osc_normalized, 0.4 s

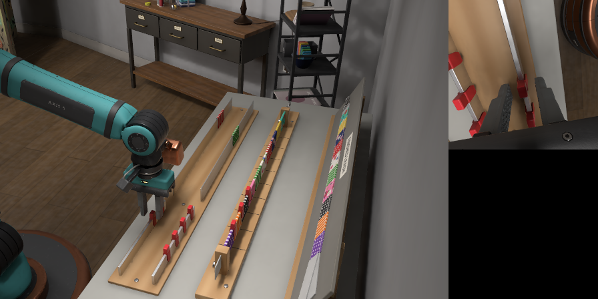R 536 198 46, 0 0 -100, -95 -33 0, 30. Camera 1203 -444 799, -49 69 -53, 81 59 2

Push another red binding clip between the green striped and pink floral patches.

[0.002, 0.002, 0.011, 0.000, 0.000, 0.000, 0.87]
